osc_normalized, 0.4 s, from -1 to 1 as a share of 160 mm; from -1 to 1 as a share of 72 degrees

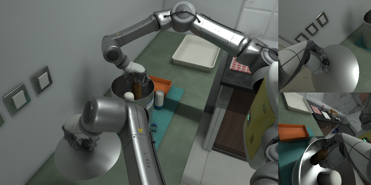R 617 -179 1105, 0 1 -100, -87 -49 -1, 41, tips 14 22 134, 26 80 135, 7 80 135, -11 47 60. L 637 272 1219, 0 0 -100, -96 30 0, 22, tips 15 -30 134, 25 -69 135, 7 -68 136, -11 -63 131. Base. Camera 371 621 1775, 21 -73 -65, -96 -28 1

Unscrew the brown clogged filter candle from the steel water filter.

[-0.003, 0.000, -0.001, -0.002, 0.001, -0.037, 0.14, -0.001, -0.077, 0.014, 0.006, 0.037, 0.008, 0.000, 0.037, 0.006, 0.000, -0.010, -0.001, 0.001, -0.004, 0.000, 0.000, 0.000, 0.000, 0.86, 0.000, 0.000, 0.000, 0.000, 0.000, 0.000, 0.000, 0.000, 0.000, 0.000, 0.000, 0.000, 0.000, 0.000, 0.000]
